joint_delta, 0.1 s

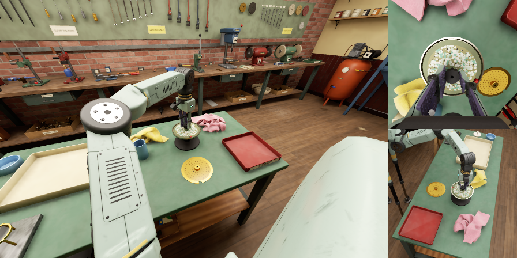R joints 4 116 99 67 62 92 -166, 698 -388 128, 0 0 -100, -100 -10 0, 29. Torso joints 592. Base. Camera 224 -55 517, 63 -51 -59, -63 -78 0

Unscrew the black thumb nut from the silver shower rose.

R502500501497500500499490 B500500500
